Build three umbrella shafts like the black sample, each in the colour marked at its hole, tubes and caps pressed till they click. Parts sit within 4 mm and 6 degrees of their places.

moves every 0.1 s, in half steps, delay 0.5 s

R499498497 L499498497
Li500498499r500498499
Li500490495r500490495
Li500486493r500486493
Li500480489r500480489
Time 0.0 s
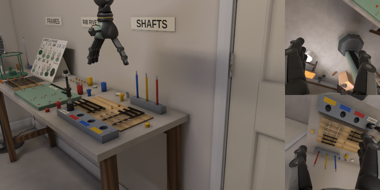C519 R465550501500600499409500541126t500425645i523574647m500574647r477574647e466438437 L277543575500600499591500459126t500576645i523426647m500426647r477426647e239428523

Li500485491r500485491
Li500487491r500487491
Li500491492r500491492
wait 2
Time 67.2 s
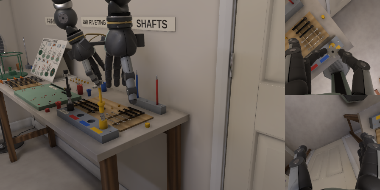C519 R486550406499600499467500594126t500425645i523574647m500574647r477574647e440437362 L457563478537593499496501400026t500524645i523414642m500480646r477416642e419463544

L497506501
L497504501
hold
L496498503t500493498i500496497m500511497r500503501
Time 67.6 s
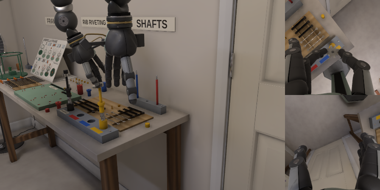C519 R486550406499600499467500594126t500425645i523574647m500574647r477574647e440437362 L457566478537593499496501400026t500524645i523414642m500480646r477416642e419465543

hold
Li500497498r500504502
Lr500503501
hold
hold
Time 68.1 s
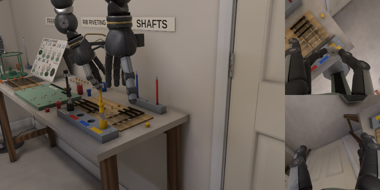C519 R486550406499600499467500594126t500425645i523574647m500574647r477574647e440437362 L456567478537593499496501400026t500523645i523414642m500480646r477417643e419465543

Lt500496499i500498499m500506498
Lt500499500i500499500m500501500r500499500
Lt500501500m500499500
Li500501500
Lt500501500i500501501m500499500
Lt500502500i500502502
Lt500505500i500500501m500495500r500497499
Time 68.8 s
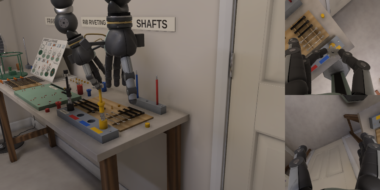C519 R486550406499600499467500594126t500425645i523574647m500574647r477574647e440437362 L457567478537593499496501400026t500524645i523414642m500479647r477421644e419465544

Lt500506500i500491494m500494500r500488493
Lt500504500i500489492r500485491
Li500491494r500487491
Li500491493m500499500r500488492
Lr500491493
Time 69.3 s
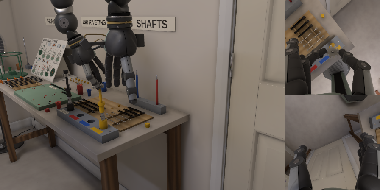C519 R486550406499600499467500594126t500425645i523574647m500574647r477574647e440437362 L457567478537593499496501400030t500525645i523415643m500477647r477420644e419465543

Li500493494
Li500496496r500497497
Li500497497
Li500496496
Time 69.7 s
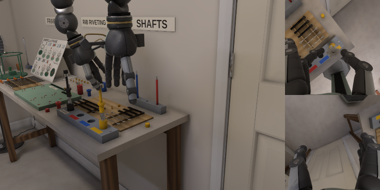C519 R486550406499600499467500594126t500425645i523574647m500574647r477574647e440437362 L457567478537593499496501400040t500530645i523407637m500472647r477406636e419465543

Li500496496
hold
L497492501r500499500
L497476501
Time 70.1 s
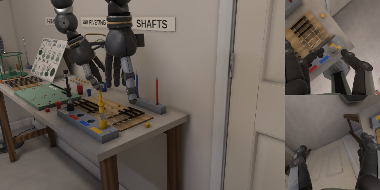C519 R486550406499600499467500594126t500425645i523574647m500574647r477574647e440437362 L457567478537593499496501400040t500530645i523401633m500472647r477399630e419465543

L501466503t500496500m500503500
L509468505500502500500t500498499m500503499
L526478510502506501500t500494498i500497497m500508498r500503502
L551498519501510503500t500497500i500495496m500502500r500501500
L570520526503514504500t500498500m500502500
L580536529503518504500t500494499i500497497m500507498r500502502
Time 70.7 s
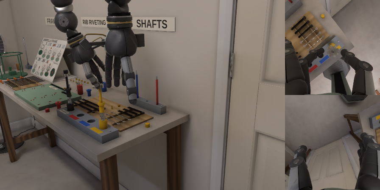C519 R486550406499600499467500594126t500425645i523574647m500574647r477574647e440437362 L457565478538593499496501400040t500530645i523402633m500472647r477397629e419464544

L578546528503522504500t500499500i500497497m500500501r500498499
L577552527503524504500t500496499i500499499m500505499r500500501
L571558524503524504500t500502501m500497502r500499499
L567564524503524502500m500498501
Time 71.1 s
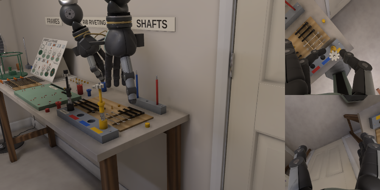C519 R486550406499600499467500594126t500425645i523574647m500574647r477574647e440437362 L463561480536593498492501400030t500526644i523402633m500477646r477399630e418462546

L561572522505524503500t500502501i500496496m500497501
L553578520504524505500r500496497
L544580515503522504500r500496496
L534586512502520501500i500498498
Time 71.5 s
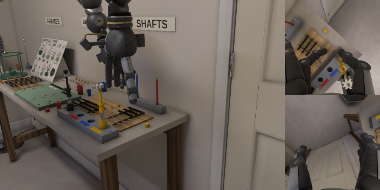C519 R486550406499600499466500594126t500425645i523574647m500574647r477574647e440437362 L481571486532595495477503403026t500523644i523401633m500479646r477398629e419469545

L521578507502516501500r500499499
L509564505502510501500
L501540503502506501500i500498498
L497518501i500495496
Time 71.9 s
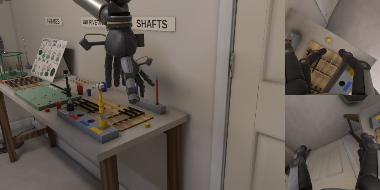C519 R486550406499600499467500594126t500425645i523574647m500574647r477574647e440437362 L496589491527596492458505410029t500524645i523401632m500477647r477399631e423483534

hold
hold
hold
Li500498498
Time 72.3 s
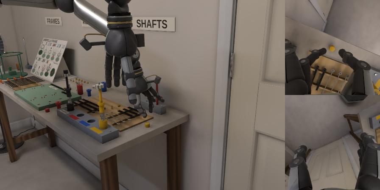C519 R486550406499600499467500594126t500425645i523574647m500574647r477574647e440437362 L500604492524597491448505415029t500524645i523402634m500477647r477397629e424494526

L496498503
hold
L496496503i500497498
L496496503
